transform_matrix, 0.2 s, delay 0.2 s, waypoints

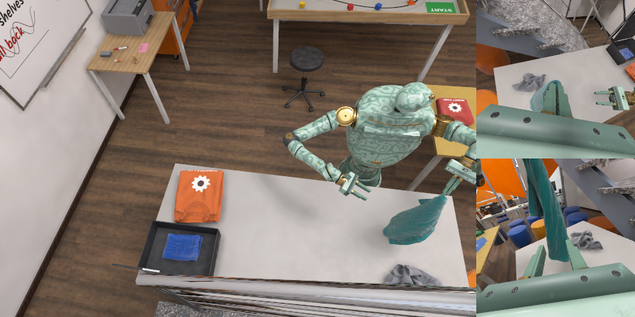R 469 -113 336, 36 91 -22, 93 -37 0, 40. L 528 141 570, 63 -36 -69, -50 -87 0, 2. Base. Camera 1206 -483 1766, -50 -18 -85, -19 98 -9
right matrix: 0.079 0.929 0.362 0.469 0.208 -0.370 0.905 -0.113 0.975 0.003 -0.222 0.336; gripper: 0.040
left matrix: 0.600 -0.496 0.628 0.528 -0.345 -0.868 -0.357 0.141 0.722 -0.002 -0.692 0.570; gripper: 0.002
base: 0.000 0.000 0.000

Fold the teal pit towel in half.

right matrix: 0.087 0.915 0.393 0.467 0.217 -0.402 0.889 -0.115 0.972 0.008 -0.234 0.322
left matrix: 0.657 -0.268 0.705 0.542 -0.182 -0.963 -0.196 0.126 0.732 0.000 -0.681 0.573; gripper: 0.000
